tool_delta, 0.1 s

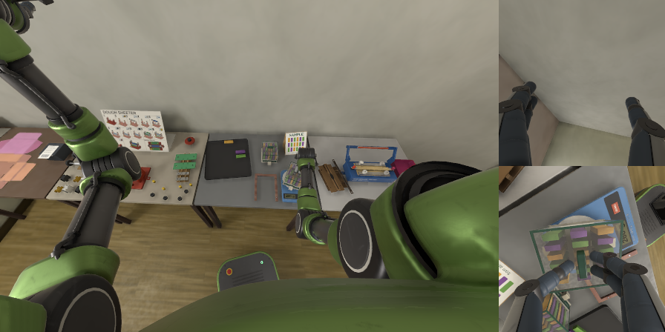R 298 876 532, -3 100 -6, -41 -7 -91, 23, tips 0 -20 145, 12 20 147, -12 20 146. L -498 54 507, -39 -28 88, -22 95 21, 126, tips 0 75 145, 12 -74 147, -12 -74 147. Base. Head -14 57. Camera 1019, 0 84 54, 100 0 0

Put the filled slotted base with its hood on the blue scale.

R502504486500500500513t500493500i500506500m500507500 L500500500500500500500 B500500500 E501500
